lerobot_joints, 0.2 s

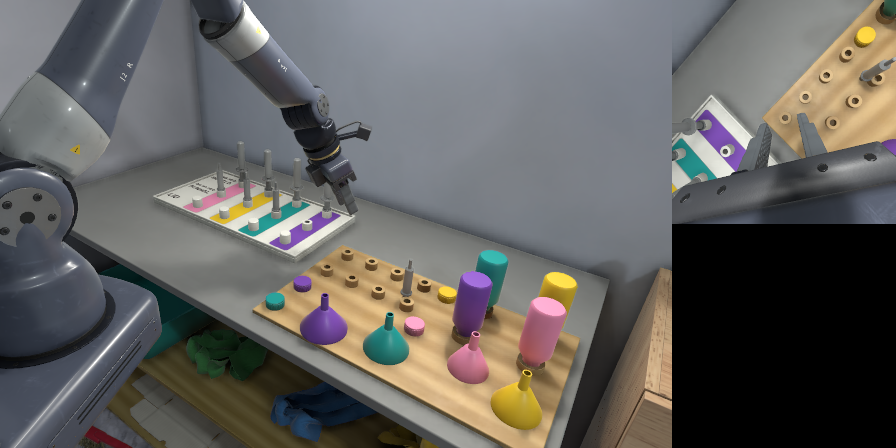R joints 31 46 86 -22 26 -137, 523 -317 912, 25 -34 -91, -82 -58 0, 36. Torso joints 535. Base. Camera -334 -432 1326, 87 14 -47, 18 -98 4
{"j1.pos": 30.5, "j2.pos": 46.4, "j3.pos": 85.7, "j4.pos": -22.5, "j5.pos": 26.4, "j6.pos": -137.5, "grip.pos": 33, "t1.pos": 534.9, "forward.pos": 0.0, "left.pos": 0.0, "turn_left.pos": 0.0}

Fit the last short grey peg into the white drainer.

{"j1.pos": 35.7, "j2.pos": 46.5, "j3.pos": 85.7, "j4.pos": -23.9, "j5.pos": 26.6, "j6.pos": -136.1, "grip.pos": 33, "t1.pos": 534.9, "forward.pos": 0.0, "left.pos": 0.0, "turn_left.pos": 0.0}
